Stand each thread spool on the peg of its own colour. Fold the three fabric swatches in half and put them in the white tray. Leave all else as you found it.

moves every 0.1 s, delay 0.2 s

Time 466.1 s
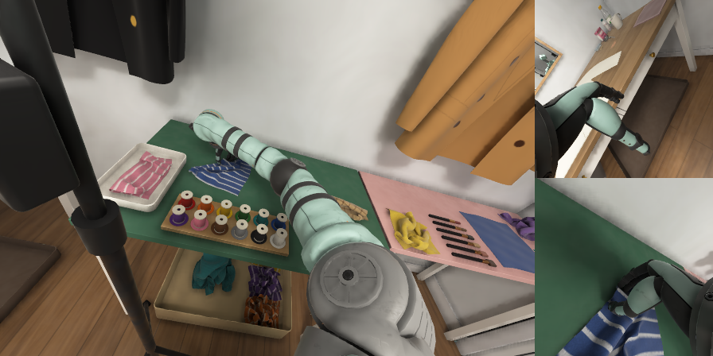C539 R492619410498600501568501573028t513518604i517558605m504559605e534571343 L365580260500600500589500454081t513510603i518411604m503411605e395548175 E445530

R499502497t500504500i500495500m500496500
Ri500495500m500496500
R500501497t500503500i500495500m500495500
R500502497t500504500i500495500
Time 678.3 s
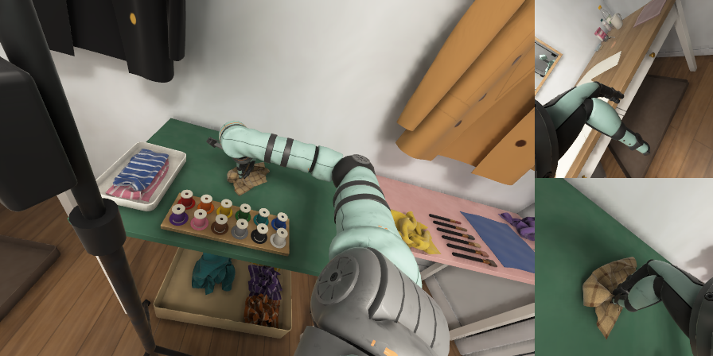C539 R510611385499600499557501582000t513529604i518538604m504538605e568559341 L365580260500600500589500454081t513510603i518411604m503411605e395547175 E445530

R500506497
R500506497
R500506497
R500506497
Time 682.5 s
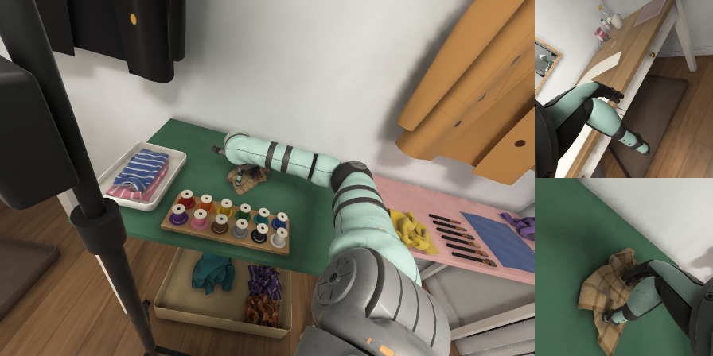C539 R514618390500600499557501582062t513502604i518577606m503576605e568562341 L365580260500600500589500454081t513510603i518411604m503411605e395547175 E445530

Rm501505500
hold
Rm501505500
hold
Ri500500499
R501498499
R501497499
R500496499
R500493499m499500500
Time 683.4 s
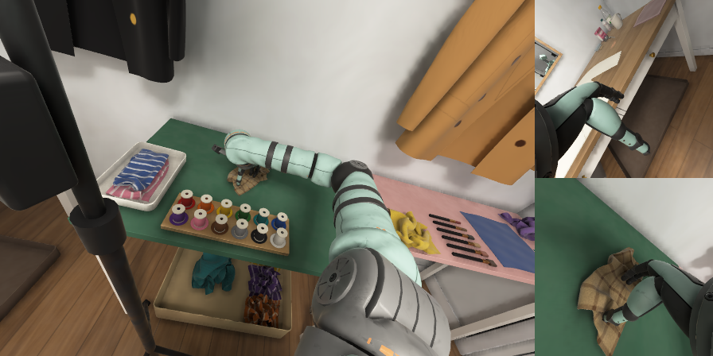C539 R514618390500600499557501582064t513502604i518576605m504580605e569562340 L365580260500600500589500454081t513510603i518411604m503411605e395547175 E445530

R501491499m500498500
R501490499m500496500
R500489499
R500488499m500498500
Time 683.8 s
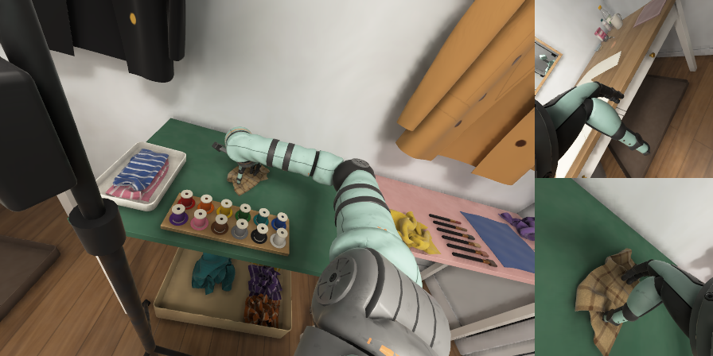C539 R514615389499600499557501582063t513502604i518577605m504579605e569560340 L365580259500600500589500454081t513510603i518411604m503411605e395547175 E445530

R501488499
R501487499
R502487499500501500500
R504488500500502500500
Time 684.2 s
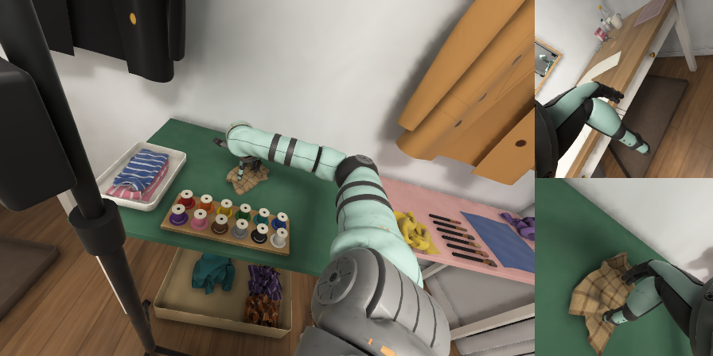C539 R514611389499600499557501582062t513502604i518577605m504577605e569558340 L365580260500600500589500454081t513510603i518411604m503411605e395547175 E445530

R507489501
R510491502501502500500
R511494503501502500500
R511495503500502500500
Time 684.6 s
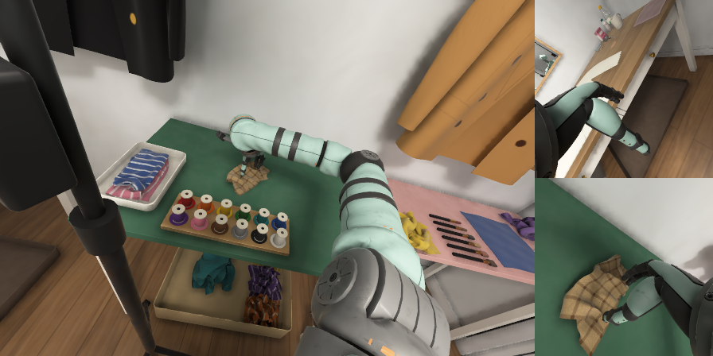C539 R516607390499600499559501580062t513502604i518577605m504577605e571553340 L365580260500600500589500454081t513510603i518411604m503411605e395547175 E445530

R511495502500502500500
R510495502500502500500
R510497502500502500500
R510498502501502500500
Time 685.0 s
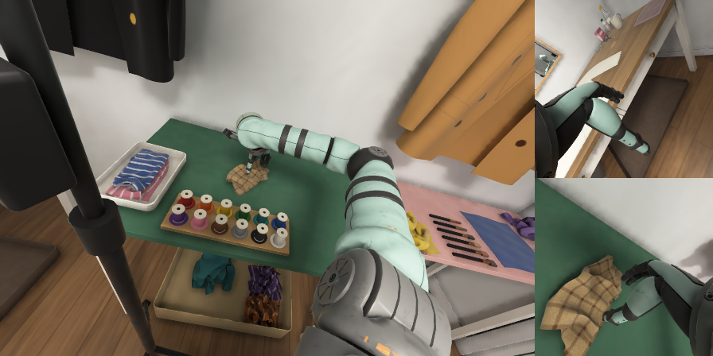C539 R521605392499600499562501579062t513502604i518577605m504577605e573550339 L365580260500600500589500454081t513510603i518411604m503411605e395547175 E445530

R509499502501502499500
R507499502500502499500
R506499501
R505499500501501500500
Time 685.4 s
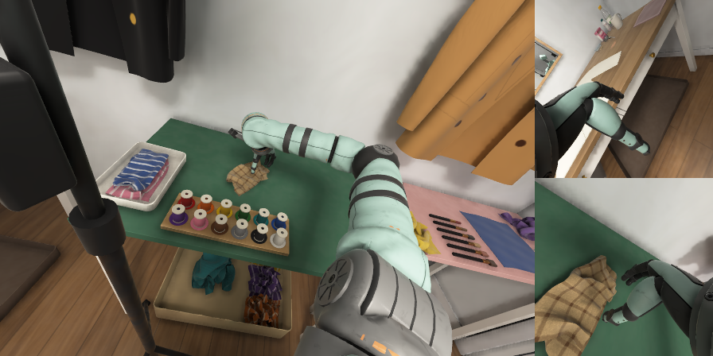C539 R524606393500600500564500577062t513502604i518577605m504577605e574548339 L365580260500600500589500454081t513510603i518411604m503411605e395547175 E445530

R504498500501501500500
R502498499500501500500
R501498499
hold
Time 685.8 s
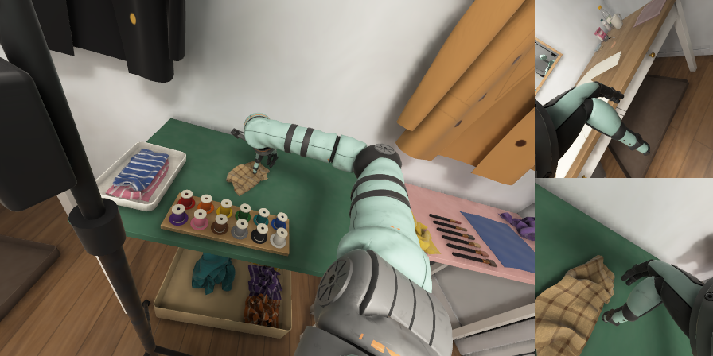C539 R526606394500600500565500576062t513502604i518577605m504577605e575548339 L365580260500600500589500454081t513510603i518411604m503411605e395547175 E445530

hold
R500499500500501500500t500506501i500493501m500495500
R499499501500502500500m500490500
R498500502500502500500t500506500m500495500
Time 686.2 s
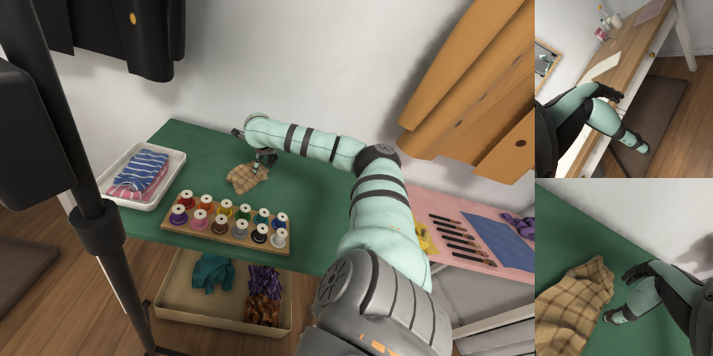C539 R526606394500600500566500575061t513503604i518576605m504576605e574548339 L365580259500600500589500454081t513510603i518411604m503411605e395547175 E445530

R498500503500503500500i500496500m500495500
R499501504501504500500i500496500m500497500
R498502505501503500500t500503500
R498502505500503500500t500504500
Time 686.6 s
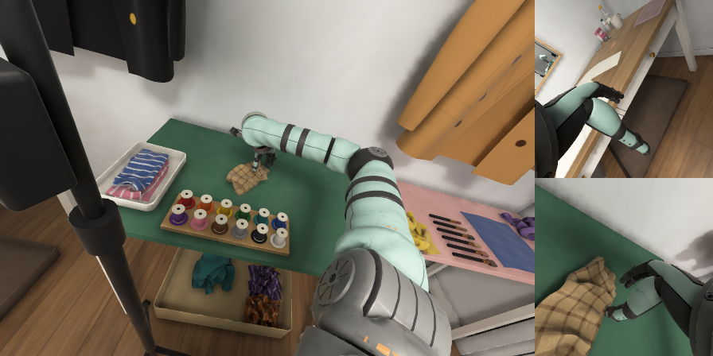C539 R525607396500600500569500573048t513508605i518569606m504570606e573551339 L365580260500600500589500454081t513510603i518411604m503411605e395547175 E445530

R497502505500504500500t500513499i500493499m500496499
R497503505501503500500t500501500i500499500m500499500
R498505504501503500500t500499500i500501500
R499506503500503500500
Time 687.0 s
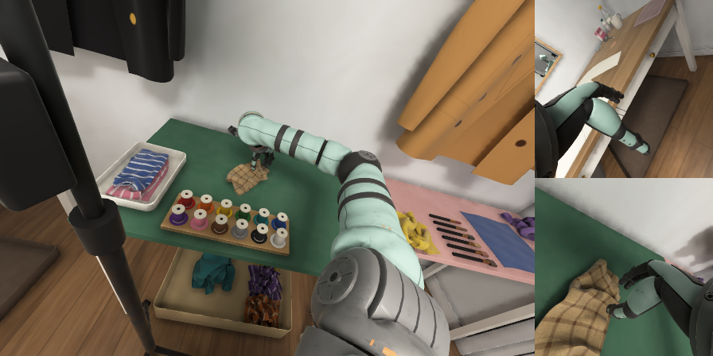C539 R523609399500600500573500569037t513515604i518564605m504566605e569555341 L365580260500600500589500454081t513510603i518411604m503411605e395547175 E445530

R499507502500502500500
R499507500
R500507499
R501506499
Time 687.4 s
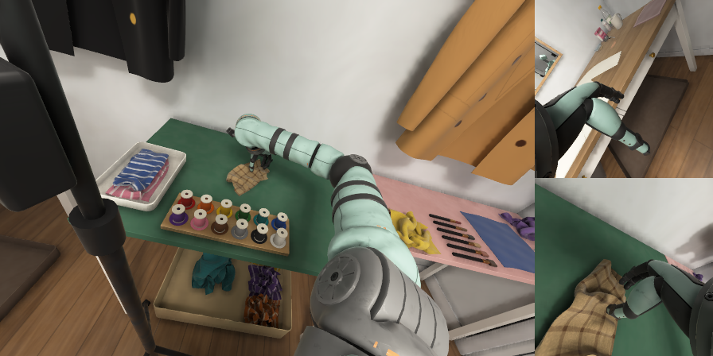C539 R523613400500600500575500566041t513512604i518566606m504566606e566559341 L365580260500600500589500454081t513510603i518411604m503411605e395547175 E445530

R501506499
R501505498
R500504498
R500502499
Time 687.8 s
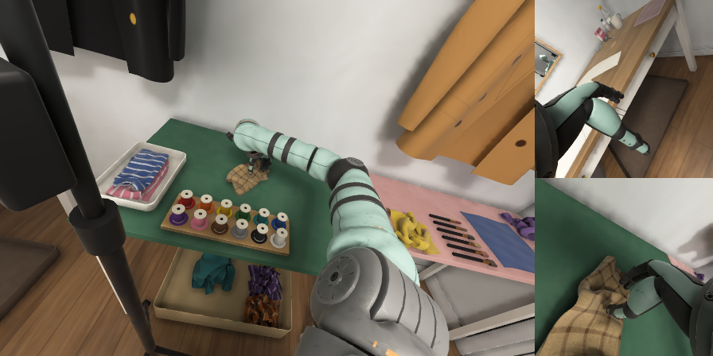C539 R523616401500600500575500566041t513512604i518566606m504566606e566561341 L365580260500600500589500454081t513510603i518411604m503411605e395547175 E445530

R500501499
hold
hold
hold
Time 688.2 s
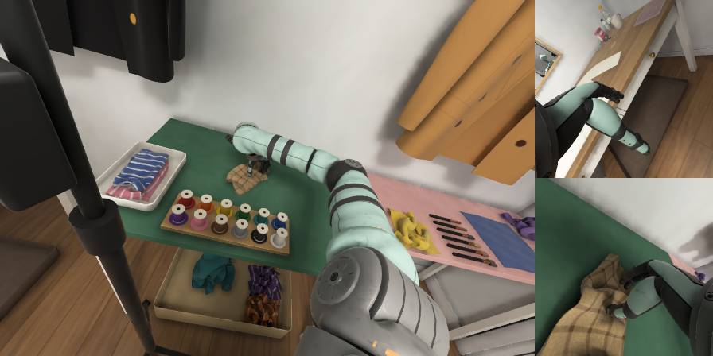C539 R523618401500600500575500566041t513512604i518566606m504566606e566562341 L365580260500600500589500454081t513510603i518411604m503411605e395547175 E445530

R501498499
R501499499
hold
R500500499
hold
Rm499501500
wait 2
R500499499500498501500t500494500i500506500m500507500
R500500500500494501500t500487500i500513500m500514500
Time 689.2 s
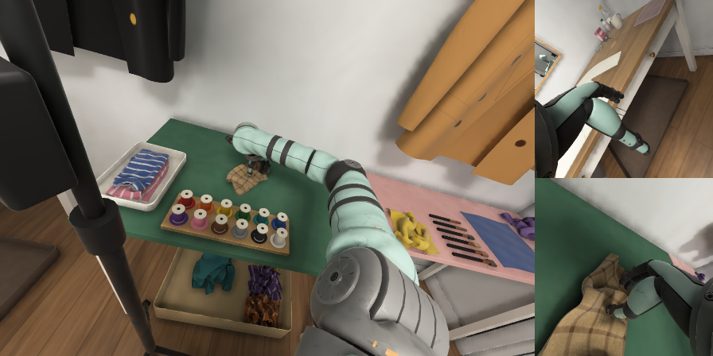C539 R523618401500600500575500566042t513512604i518566606m503566605e565563341 L365580260500600500589500454081t513510603i518411604m503411605e395547175 E445530

R499500501500490500500t500483499i500518498m500519499
R499499502500489500500t500489500i500517498m500518499
R499499502500489500500t500496500i500512498m501514499
R499499501500489500500i500500501
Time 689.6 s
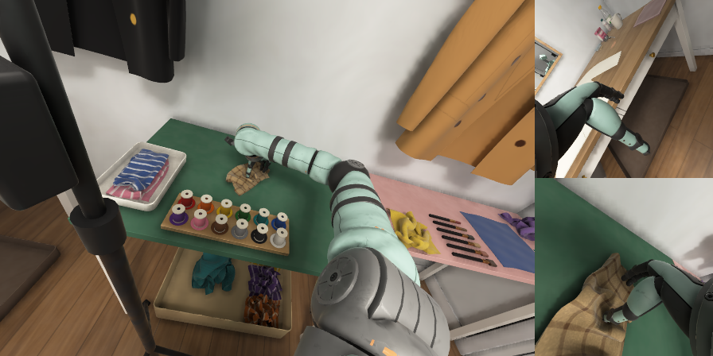C539 R522618402500600500566500575072t513498604i518583605m503582605e568562341 L365580260500600500589500454081t513510603i518411604m503411605e395547175 E445530

R499499501500489500500t500502500i500494501m501502500
R499499501500489500500t500510501i500488502m500493501
R499499501500489500500t500520501i500485502m500488502
R499500502500489501500t501527499i500482501m500486501
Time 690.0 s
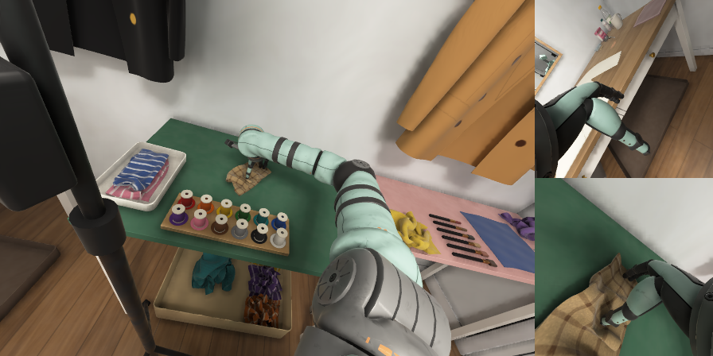C539 R521619402501600500554500584076t513497604i518583605m504589604e570561340 L365580260500600500589500454081t513510603i518411604m503411605e395547175 E445530

R499500501500492501500t500518499i500488500
R500501500500496500500t500511498i500490498m500490499
Rt500505498i500491498m500489499
Rt500502499
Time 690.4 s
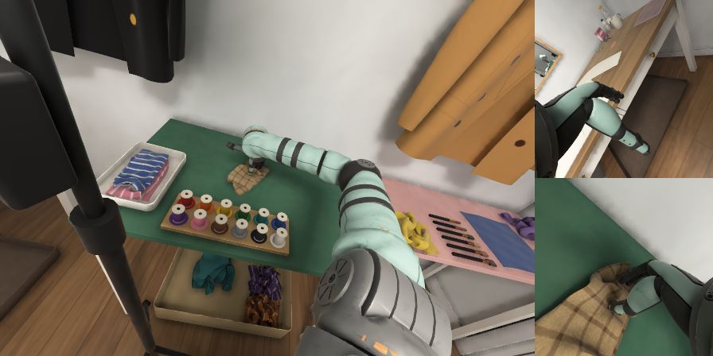C539 R520618404500600500542500591038t513520604i517567606m504574605e572559340 L365580260500600500589500454081t513510603i518411604m503411605e395548175 E445530

Rt500499500i500496500m500494500
hold
hold
hold
Rt499498500
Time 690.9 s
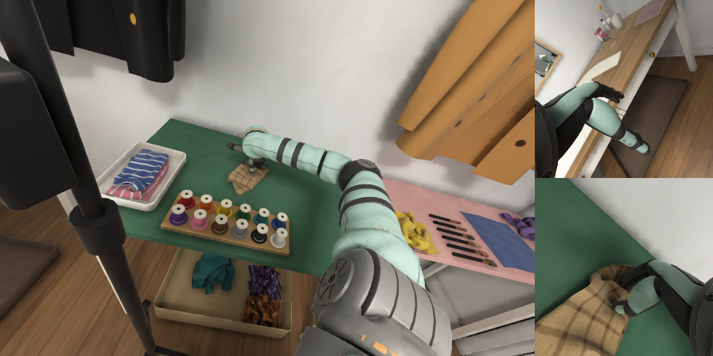C539 R521618404500600500541499591031t513520604i517561605m503565605e572559339 L365580260500600500589500454081t513510603i518411604m503411605e395547175 E445530

Ri500500501
Rt500497501
Rt500498501
Rm500499501
Ri500500499
Ri500499499m500498500
hold
Rt500498500i500501500m500501500
R500500498t500489501i500510502m500509501
Rt500479501i500520501m500517501
Rt500478500m500519500
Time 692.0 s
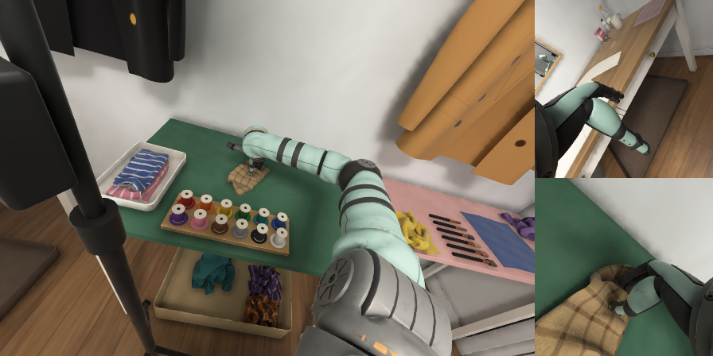C539 R521618404500600500541500591032t513518604i517561605m504564605e572559340 L365580260500600500589500454081t513510603i518411604m503411605e395547175 E445530

Rt500480498i500520498m500517499
R501501499t500486497i500514497m500513498
Rt500490497i500511497m500510499
Rt500496498i500502499m500507499
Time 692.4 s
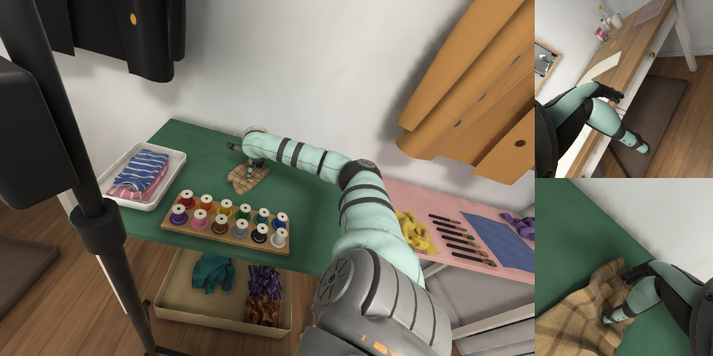C539 R520618403500600500541500591075t513495605i517584606m503582605e572559340 L365580260500600500589500454081t513510603i518411604m503411605e395547175 E445530

Rt500502501i500496501
R501500498t500504501
Rt500504502m500501501
Rt500503501i500498501m500500501
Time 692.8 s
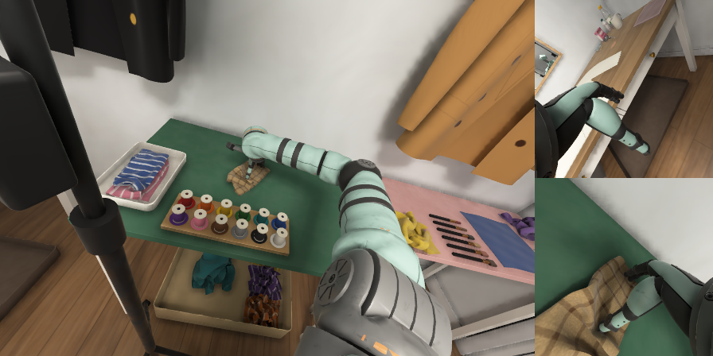C539 R520619403500600500542500591081t513490603i517587605m503589604e572559339 L365580260500600500589500454081t513510603i518411604m503411605e395547175 E445530

R500499498t500503501i500498501m500499501
R500500498i500498501m500498501
Rt500503501m500499501
R500500498t500507502i500495501m500496501
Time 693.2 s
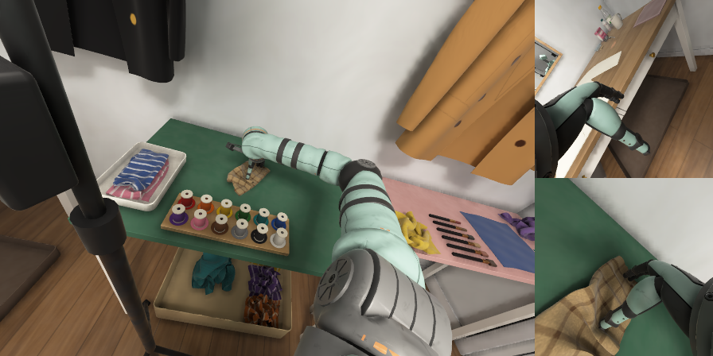C539 R520619403500600501542499591081t513493604i517586605m504590605e572559340 L365580260500600500589500454081t513510603i518411604m503411605e395547175 E445530

R500500497t500514502i500492502m500494501
Rt500521502i500487502m500491501
Rt501522501i500487502m500491501
R501501498t501516501i500491501
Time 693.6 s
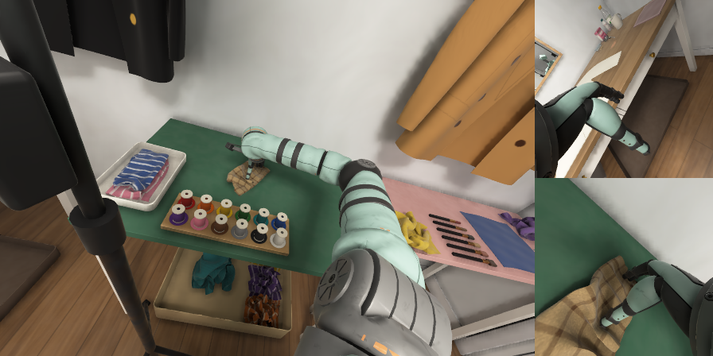C539 R520618402500600501542499591073t513499606i517582606m504587605e572559340 L365580260500600500589500454081t513510603i518411604m503411605e395547175 E445530

R500501498t501506500i500497500m500498500
Rt500499499i500501499
R501501499t500495499i500504499m500502500
R501500499t501493499i500504499
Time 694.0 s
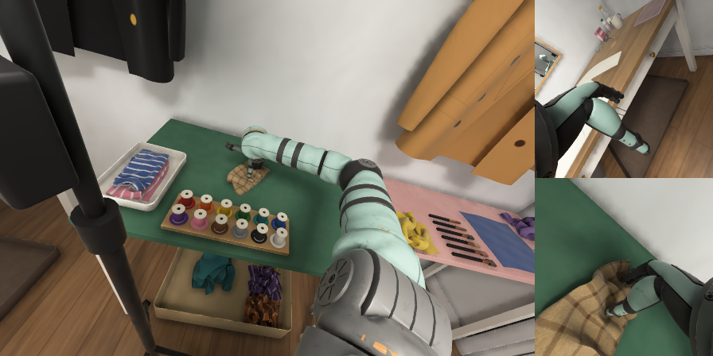C539 R520618402500600500542500591054t512511607i517574608m504580606e572559340 L365580260500600500589500454081t513510603i518411604m503411605e395548175 E445530

hold
Rt500494499i500503499m500502499
Rt500495499
hold
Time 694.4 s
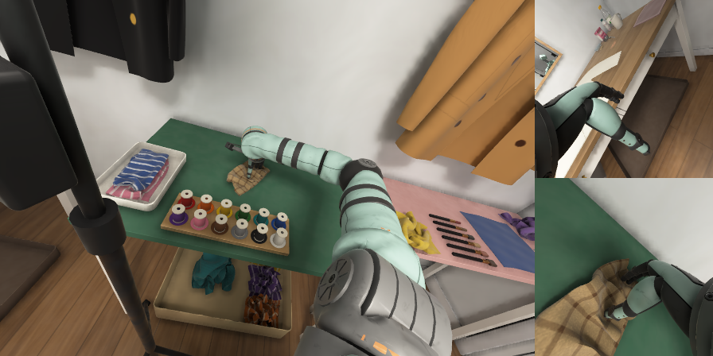C539 R520618402500600500542500591060t513506606i517577607m504581606e572559339 L365580260500600500589500454081t513510603i518411604m503411605e395547175 E445530

Rm500501500
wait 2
R501497499
R501496499t500499500
R500494499
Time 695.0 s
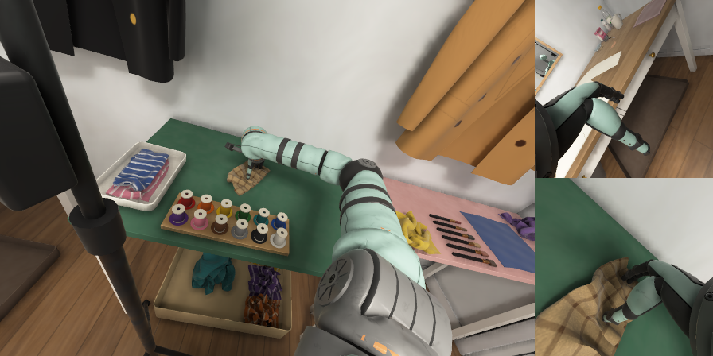C539 R520618402500600500542500591066t513502605i517579606m504582605e572559339 L365580260500600500589500454081t513510603i518411604m503411605e395547175 E445530

R500492499
R500491498t500495500i500504500
R501491498t500493500i500506500m500502500
R501491499
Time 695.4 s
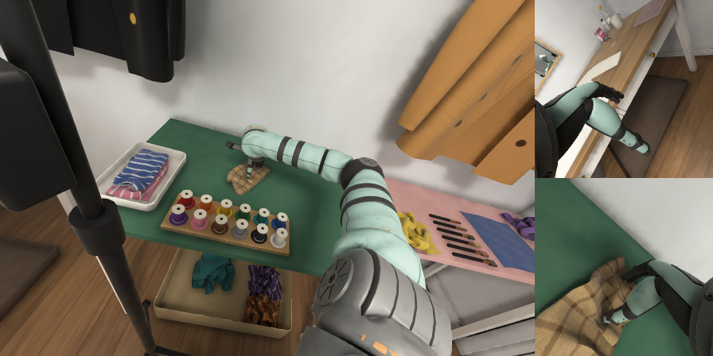C539 R520616402500600500542500591067t513501605i517579606m504582605e572557339 L365580259500600500589500454081t513510603i518411604m503411605e395547175 E445530

R500490499m500502500
hold
hold
R501498499
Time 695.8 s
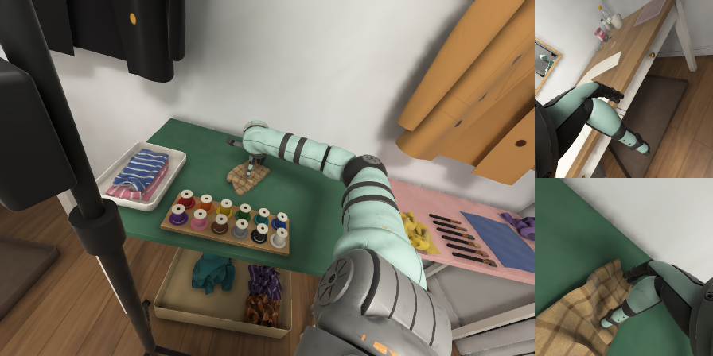C539 R520613402500600500542500591078t512494605i517585606m504584605e573556339 L365580260500600500589500454081t513510603i518411604m503411605e395547175 E445530

hold
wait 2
R500494498t500505500i500497500m500494500
R500490498500501500500t500511500i500492500m500489500
R500489496500502500500t500511500i500491500m500489500
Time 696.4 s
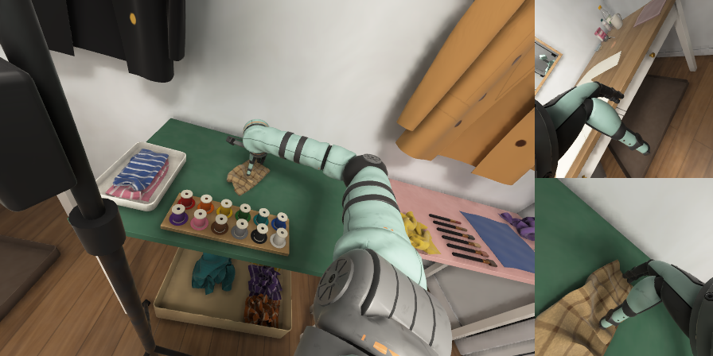C539 R520612402500600500542500591076t513495605i517584606m504583605e573555339 L365580260500600500589500454081t513510603i518411604m503411605e395547175 E445530

R500490494500502500500t500505499i500492499m500495500
R500492491500502500500t500503499i500498499m500497500
R500495490500502500500t500501500i500498500
R500497489500503500500t500505500m500497500
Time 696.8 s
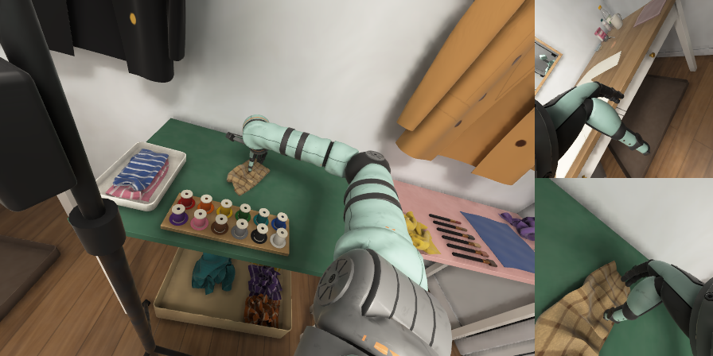C539 R519609400500600500544500590057t513505605i517574606m504574605e573553339 L365580260500600500589500454081t513510603i518411604m503411605e395547175 E445530

R499497489t500501500m499500500
R499497490500502500500
R500498490500503500500m500501500
R500498491
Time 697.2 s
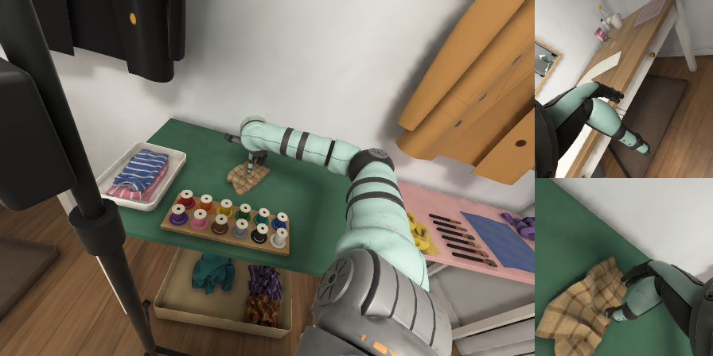C539 R519609395500600500548500588053t513507604i517573606m503572605e574551339 L365580260500600500589500454081t513510603i518411604m503411605e395547175 E445530

R499498491500502500500
R500498492500502500500
R500498494500502500500
R500499495500502500500
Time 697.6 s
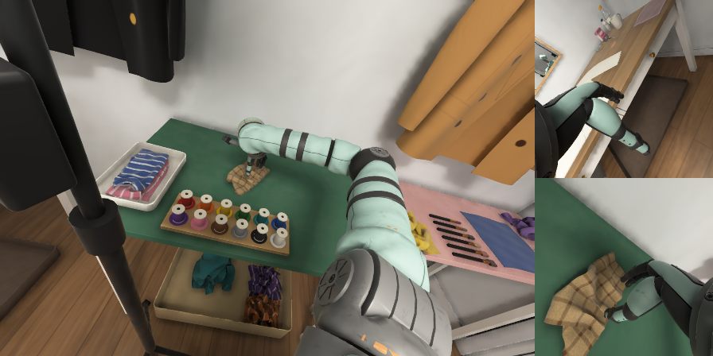C539 R518609392500600500551500586054t513506604i517573606m504573605e574550339 L365580260500600500589500454081t513510603i518411604m503411605e395547175 E445530

R500500496
R501500498500501500500
hold
hold
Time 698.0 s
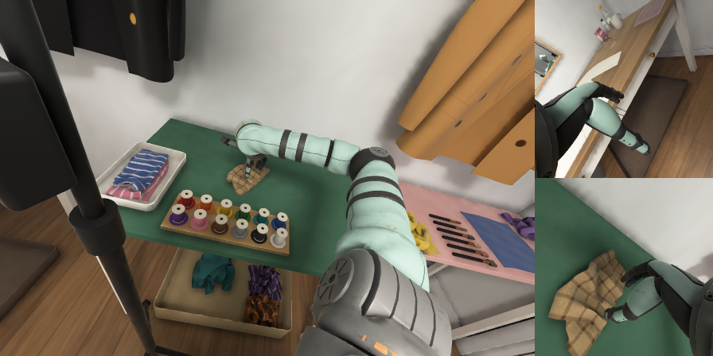C539 R518609391500600500552500585054t513506604i517573606m504573605e574550339 L365580260500600500589500454081t513510603i518411604m503411605e395547175 E445530

R500499498500501500500
R500500497500502500500
R500501497500503500500
R500503497500504500500
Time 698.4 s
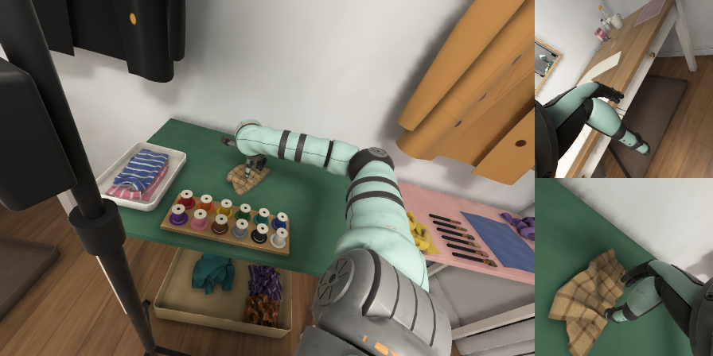C539 R518610390500600500554500584054t513506604i517573606m504573605e573551339 L365580260500600500589500454081t513510603i518411604m503411605e395547175 E445530

R500504498500504500500
R501505498500504500500
R500505498501504500500
R500505498501503500500
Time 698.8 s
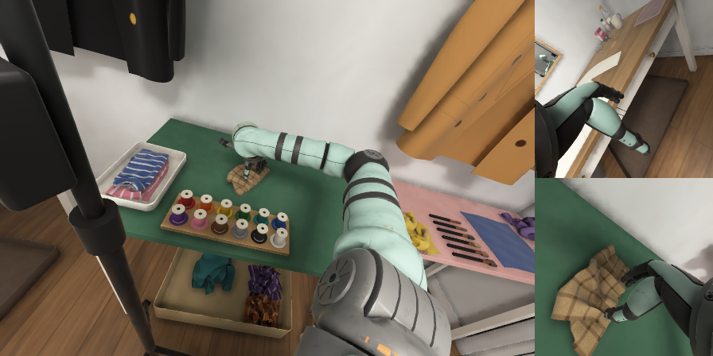C539 R518612390500600500558500581054t513506604i517573606m504573605e572553340 L365580260500600500589500454081t513510603i518411604m503411605e395547175 E445530

R501506499
R501506499
R501504499
R501503499
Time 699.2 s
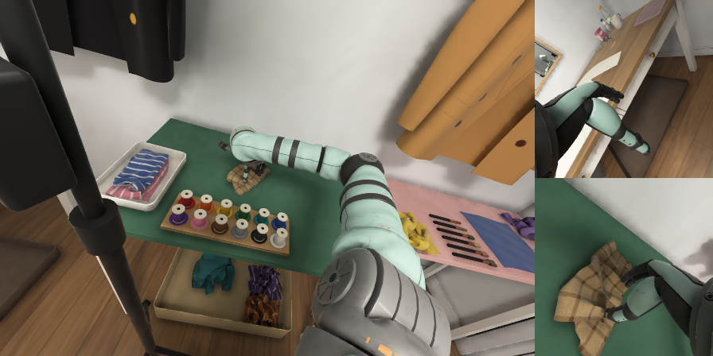C539 R518615390500600500561499579054t513506604i517573606m504573605e571556340 L365580260500600500589500454081t513510603i518411604m503411605e395547175 E445530

R500502499
R500501499
hold
R501499498
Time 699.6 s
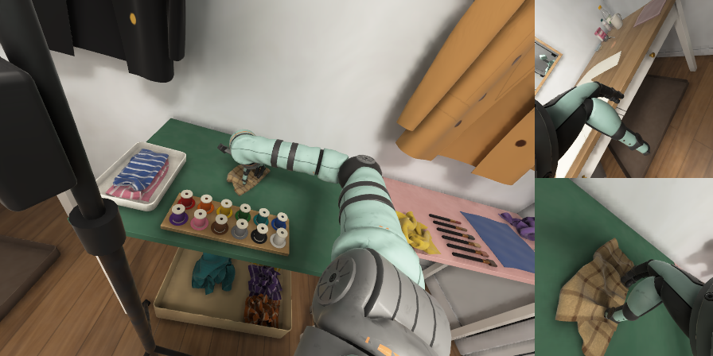C539 R518617390500600500561499579054t513506604i517573606m504573605e571557340 L365580260500600500589500454081t513510603i518411604m503411605e395547175 E445530

hold
hold
R500498499
R500499499
R500500499
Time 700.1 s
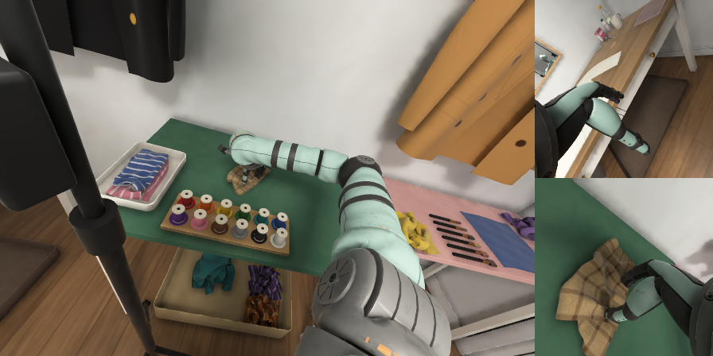C539 R518618390500600500561499579054t513506604i517573606m504573605e571557340 L365580260500600500589500454081t513510603i518411604m503411605e395547175 E445530

R501500499
hold
R501499499
hold
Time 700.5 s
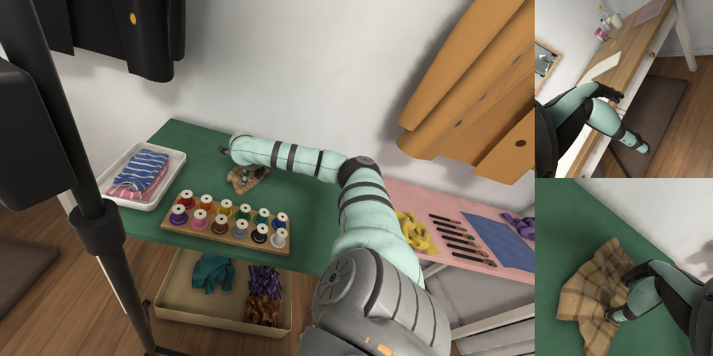C539 R518618390500600500561499579054t513506604i517573606m504572605e571558340 L365580259500600500589500454081t513510603i518411604m503411605e395547175 E445530

R500499499
hold
Rt500497500i500502499m500503500
R500499498t500490500i500508499m500510500
R499499497t500484499i500513499m500518499
Rt500482497i500510500m500522499
R500499498m500519498
R499499497t500497499i500504499
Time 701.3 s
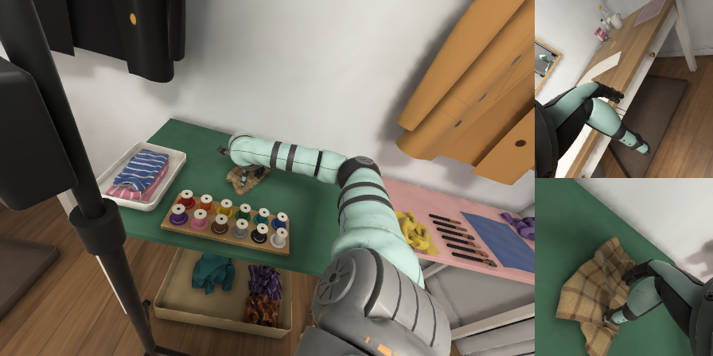C539 R518618389500600501561499579069t513498604i517580605m504580605e571558340 L365580260500600500589500454081t513510603i518411604m503411605e395547175 E445530

Rt500502501
R499498497i500502500m500496501
R499499497m500492502
R499500497m500491502
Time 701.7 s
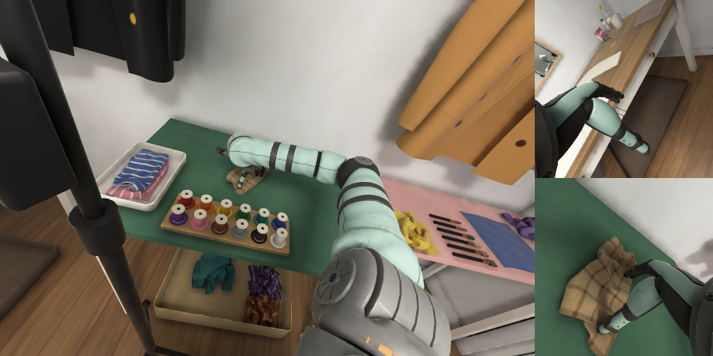C539 R517619389500600500561499579081t513489603i517588604m503598603e570558340 L365580260500600500589500454081t513510603i518411604m503411605e395547175 E445530

R499500497m500493501
R499500497m500493501
R499500496m500493501
hold
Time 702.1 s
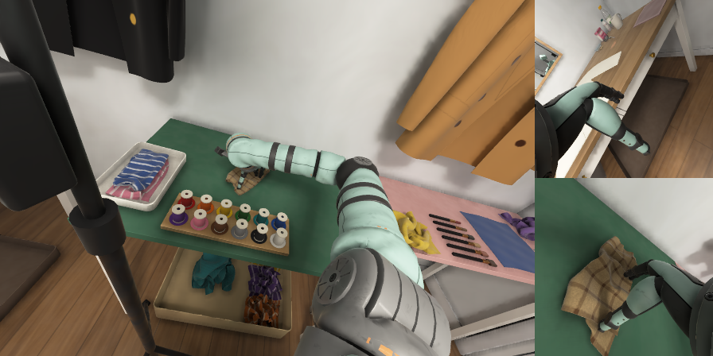C539 R516619388500600501561499579081t513491604i517588605m504593604e570559340 L365580260500600500589500454081t513510603i518411604m503411605e395547175 E445530

R499501497m500494502
R499500497t500498499
Rm500494501
Rm500493501
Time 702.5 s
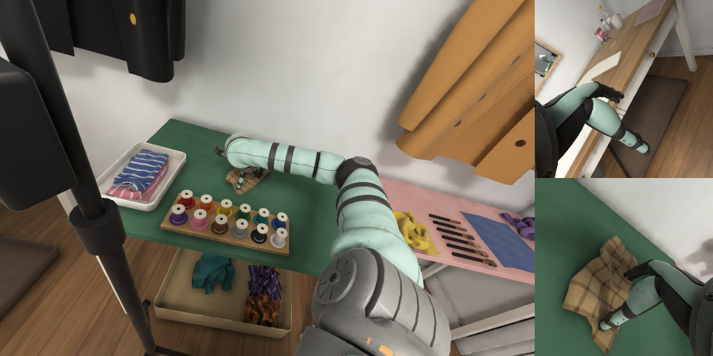C539 R516619387501600501561499579081t513492604i517588605m503591605e570559340 L365580260500600500589500454081t513510603i518411604m503411605e395547175 E445530

hold
R500500498499500501500m500493501
Rt500500501
hold
hold
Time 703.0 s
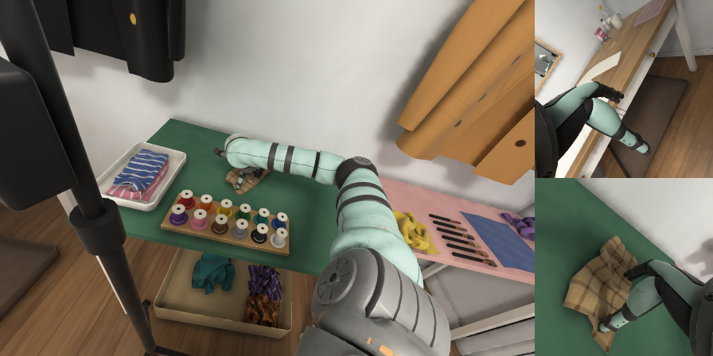C539 R516619387501600501561499579081t513490603i517588605m504589605e570559340 L365580260500600500589500454081t513510603i518411604m503411605e395547175 E445530

R500496499m500493502
R500494499
R501492499
R501489498m500503499
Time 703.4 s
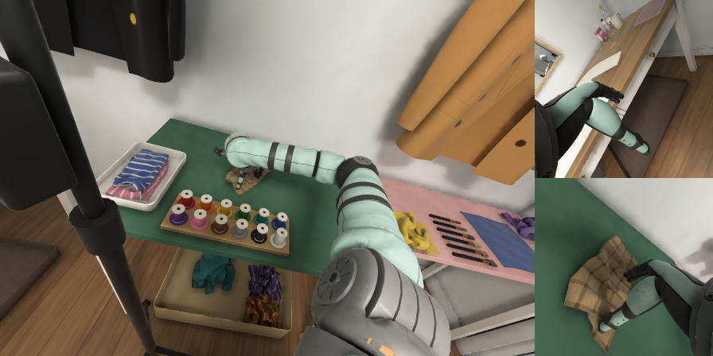C539 R516618387500600500561500579081t513490603i517588605m504584606e570558340 L365580260500600500589500454081t513510603i518411604m503411605e395547175 E445530

R501488498m500505499
R500489499m500506499
R500493499
hold
